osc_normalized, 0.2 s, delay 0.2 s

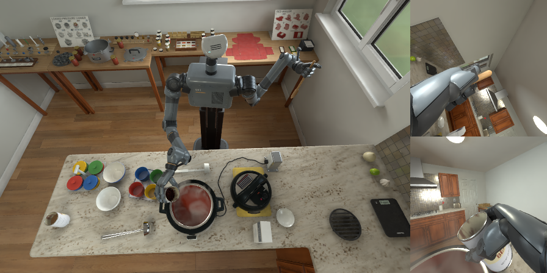R 728 -144 316, 73 32 -60, 63 -66 41, 62, tips 17 3 124, 27 80 125, 6 83 125, -16 85 121. L 12 541 545, 85 -40 35, -43 -90 1, 0, tips 57 -99 77, 25 -46 57, 6 -44 53, -14 -42 47. Base. Camera 922 70 1272, -51 -7 -86, -11 99 -1

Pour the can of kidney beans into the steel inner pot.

[-0.001, 0.014, 0.009, -0.109, 0.014, 0.000, 0.01, 0.000, 0.000, 0.000, 0.000, 0.000, 0.000, 0.000, 0.000, 0.000, 0.000, 0.000, 0.000, 0.000, 0.000, 0.000, 0.000, 0.000, 0.000, 1.00, 0.000, 0.000, 0.000, 0.000, 0.000, 0.000, 0.000, 0.000, 0.000, 0.000, 0.000, 0.000, 0.000, 0.000, 0.000]
